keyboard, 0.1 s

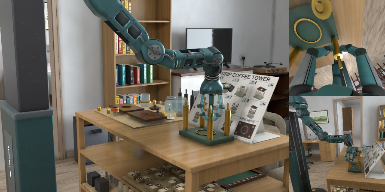R 262 335 1389, -6 98 -20, -20 -21 -96, 18, tips 0 -18 153, 15 9 152, -15 9 153. Base. Camera 1273, 0 18 98, 100 1 0

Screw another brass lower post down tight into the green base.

> e6 x15 thumb 0 -2 1 index 2 1 1 middle -1 0 1
